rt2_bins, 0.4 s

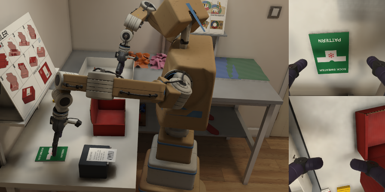R 362 -168 962, 15 17 -97, 0 99 17, 39, tips 0 -28 130, 0 27 131. L 500 345 877, 17 4 -98, -22 98 0, 99, tips 0 58 146, 0 -58 146. Base. Camera 32 1188 1680, 11 -85 -52, -99 -16 6

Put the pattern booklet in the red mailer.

0 128 128 128 128 128 128 175 128 128 128 128 128 128 149 129 105 127 127 130 53 128 128 128 128 128 128 128 128 128
